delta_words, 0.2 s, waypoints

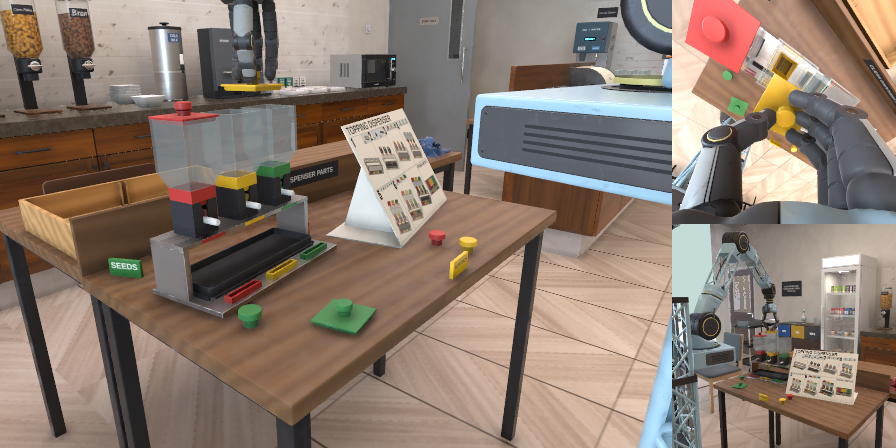R -151 18 910, 0 100 3, 3 -3 100, 22, tips 0 -21 176, 30 14 176, 0 24 179, -30 14 176. Base. Camera 409, 0 33 95, 100 1 0

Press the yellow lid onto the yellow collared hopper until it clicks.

R left 3 down 12 away 3 tipaway 0 close 15t500508497i500501500m500487496r500501500
